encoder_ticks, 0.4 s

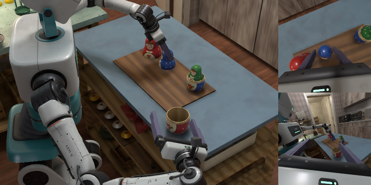R joints 29 55 3 72 -41 107 -48, 428 -339 280, 2 100 -7, 92 -5 -39, 128. L joints 76 57 -80 105 -119 76 57, 558 302 80, 42 6 -91, 14 -99 0, 78. Torso joints 291. Camera 185 -1261 1214, 11 75 -65, 98 -17 -3
2376,2676,2080,2866,1584,3261,1506,128,2912,2698,1142,3239,696,2918,2702,78,291

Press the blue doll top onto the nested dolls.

2375,2676,2080,2865,1584,3261,1506,128,2913,2698,1116,3235,688,2894,2711,44,292
